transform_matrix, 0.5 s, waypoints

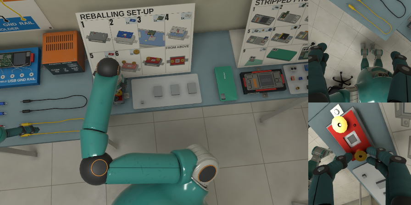R 501 -162 54, 1 1 -100, 53 -85 0, 28, tips 0 -23 145, 12 22 147, -12 22 147. L 468 194 274, 0 0 -100, 0 -100 0, 126, tips 0 75 145, 12 -74 147, -12 -74 147. Base. Camera 162 -96 987, 23 -16 -96, -58 -81 0
right matrix: 0.850 0.527 0.007 0.501 0.527 -0.850 0.005 -0.162 0.009 -0.001 -1.000 0.054; gripper: 0.028; thumb: 0.000 -0.023 0.145; index: 0.012 0.022 0.147; middle: -0.012 0.022 0.147
left matrix: 1.000 0.001 0.000 0.468 0.001 -1.000 -0.001 0.194 0.000 0.001 -1.000 0.274; gripper: 0.126; thumb: 0.000 0.075 0.145; index: 0.012 -0.074 0.147; middle: -0.012 -0.074 0.147
base: 0.000 0.000 0.000

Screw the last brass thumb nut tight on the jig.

right matrix: 0.850 0.527 0.006 0.501 0.527 -0.850 0.005 -0.162 0.008 -0.001 -1.000 0.054; gripper: 0.018; thumb: 0.000 -0.019 0.145; index: 0.012 0.015 0.147; middle: -0.012 0.017 0.147
left matrix: 1.000 0.001 0.002 0.468 0.001 -1.000 0.000 0.194 0.002 0.000 -1.000 0.274
